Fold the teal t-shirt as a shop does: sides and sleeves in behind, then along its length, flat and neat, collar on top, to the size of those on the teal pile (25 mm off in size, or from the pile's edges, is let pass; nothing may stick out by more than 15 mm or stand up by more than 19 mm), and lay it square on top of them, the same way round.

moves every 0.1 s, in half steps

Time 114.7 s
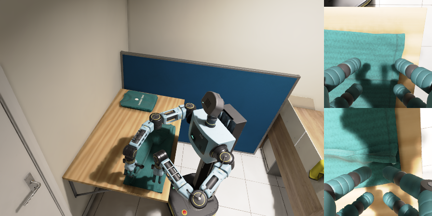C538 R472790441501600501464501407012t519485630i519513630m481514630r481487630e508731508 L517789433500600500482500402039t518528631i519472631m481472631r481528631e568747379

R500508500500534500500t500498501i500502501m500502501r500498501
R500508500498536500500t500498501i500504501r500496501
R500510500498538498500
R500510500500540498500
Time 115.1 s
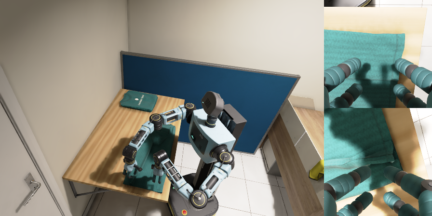C538 R471792441502600500445501417015t519484631i519515630m481515631r481485630e508732508 L517789433500600500482500402039t518528631i519472631m481472631r481528631e568747379

R500510500500540498500
R500510500500540498500
R500510500500540498500
R500510500500542498500
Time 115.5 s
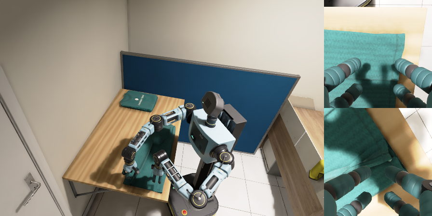C538 R471794440504600500426502432016t519484631i519516631m481516631r481484631e509733506 L517789433500600500482500402039t518528631i519472631m481472631r481528631e568747379

R500510500500542500500
R502510500500542500500
R500510500498542498500
R500510500498542498500
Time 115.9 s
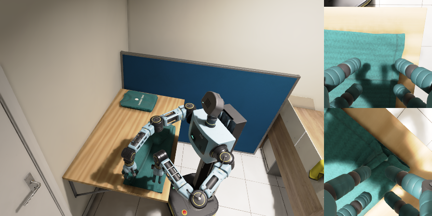C538 R471796440504600499412503453016t519484631i519516631m481516631r481484631e510735505 L517789433500600500482500402039t518528631i519472631m481472631r481528631e568747379

R500510500498542498500
R500510500500542498500
R500510500500542498500
R500510500500542498500e507498493
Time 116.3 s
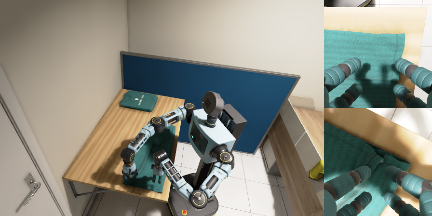C538 R470798439505600497403505477016t519484631i519516631m481516631r481484631e511736504 L517789433500600500482500402039t518528631i519472631m481472631r481528631e568747379

R500508500500540500500
R500508502500540500500
R502508500500538498500
R502510502500538498500
